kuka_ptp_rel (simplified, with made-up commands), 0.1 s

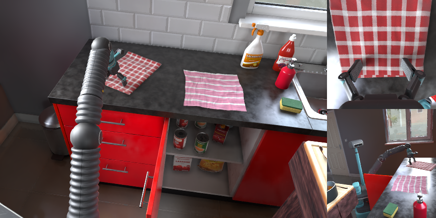R joints 29 33 40 -8 91 26, 636 -360 862, 17 -26 -95, -83 -55 0, 96. Torso joints 146. Camera -329 -54 1619, 62 -38 -68, -47 -88 6

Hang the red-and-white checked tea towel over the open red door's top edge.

PTP_REL {A1 0.00, A2 -0.20, A3 0.75, A4 0.00, A5 -0.53, A6 0.08}
